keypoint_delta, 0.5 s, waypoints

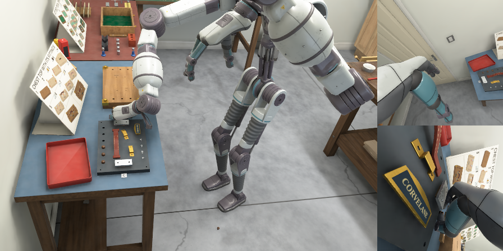R -229 1098 1347, -14 71 69, -98 0 -20, 6, tips 24 40 134, 26 77 135, 9 54 93. L 112 491 859, 0 100 0, 86 0 51, 119, tips 21 14 152, 30 -130 154, 6 -130 154. Base. Camera 1906, 6 64 77, 99 -10 0

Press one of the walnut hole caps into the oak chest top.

R500499500495500499506500502t500504500i501492500m500500500 L500500500500500499500499499 B500500500
